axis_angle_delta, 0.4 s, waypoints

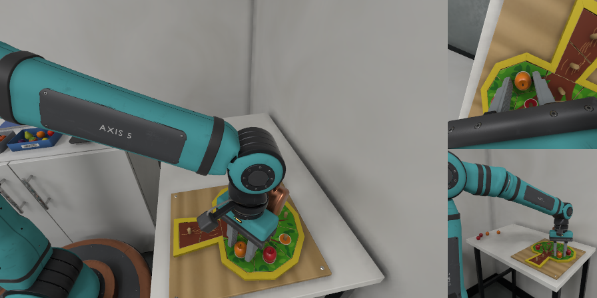R 466 -356 37, -12 -2 -99, -15 99 0, 36. Base. Camera 299 -536 483, 48 64 -60, 78 -62 -4

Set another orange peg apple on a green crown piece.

position: 0.4 0.6 2.1; rotation: 0.31 -0.95 -0.01 0.2
base: 0.0 0.0 0.0
